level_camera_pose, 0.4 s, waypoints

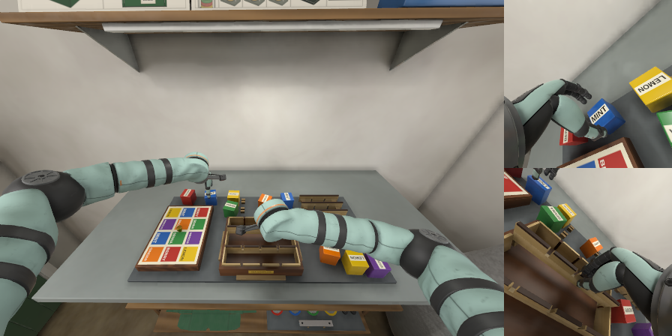R 42 467 343, -2 100 5, 11 -5 99, 1, tips 14 33 105, 21 45 106, 5 47 106. L -178 457 518, 0 100 0, 19 0 -98, 57, tips 12 -4 105, 20 -75 105, 5 -74 105. Base. Camera 539, 0 56 83, 100 1 0
R511617336498600505511495599001t500500500i500500500m500500500 L456614379500600500519500402057t500500500i500500500m500500500 B500500500

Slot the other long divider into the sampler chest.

R510618336498600505511495599000t501509497i499496499m500495498 Li500499500
